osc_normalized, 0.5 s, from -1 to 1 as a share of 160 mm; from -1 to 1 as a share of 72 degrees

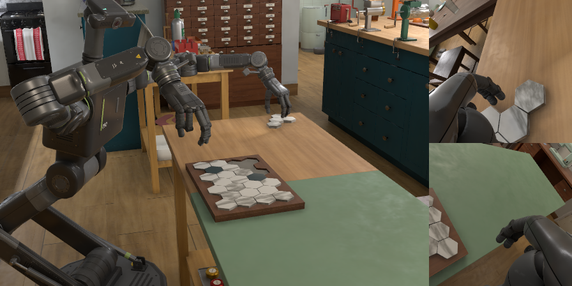R 499 -347 222, 0 1 -100, 85 -53 0, 65, tips 15 7 124, 24 87 125, 6 87 125, -10 40 66, -22 39 59. L 618 473 43, 0 0 -100, -85 53 0, 65, tips 15 -7 124, 24 -86 126, 6 -87 125, -10 -40 66, -21 -39 59. Base. Camera 835 -1503 640, -22 91 -34, 97 22 -3

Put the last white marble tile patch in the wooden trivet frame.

[0.000, 0.000, 0.000, 0.000, 0.000, 0.000, -0.35, 0.000, 0.000, 0.000, 0.000, 0.000, 0.000, 0.000, 0.000, 0.000, 0.000, 0.000, 0.000, 0.000, 0.000, 0.000, -0.002, 0.000, -0.152, 0.000, 0.000, 0.000, -0.18, 0.000, -0.020, 0.000, 0.000, 0.018, 0.000, 0.007, 0.018, 0.000, 0.000, 0.001, -0.007, 0.000, 0.000, 0.000, 0.000, 0.000, 0.000]
